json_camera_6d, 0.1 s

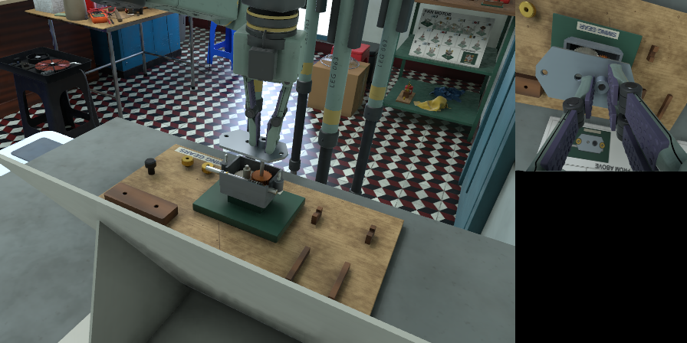R 9 -53 599, -5 83 55, 97 18 -19, 14. Camera 437, 5 -83 -55
{"arm": {"position": [0.009, -0.053, 0.599], "rotation": [0.257, -0.523, 0.813, 0.965, 0.184, -0.186], "gripper": 0.014}}

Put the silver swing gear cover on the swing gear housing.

{"arm": {"position": [0.009, -0.051, 0.601], "rotation": [0.258, -0.523, 0.813, 0.965, 0.184, -0.187], "gripper": 0.000}}
